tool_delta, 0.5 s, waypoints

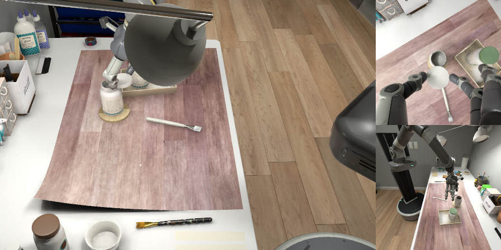R -183 711 1024, -29 94 18, 54 0 84, 51, tips 0 -39 176, 30 100 174, 0 36 177, -30 111 168. Camera 1607, 0 66 75, 100 0 0

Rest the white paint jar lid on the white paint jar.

R511501505500500500486t500505499i500500500m500494499r500501499
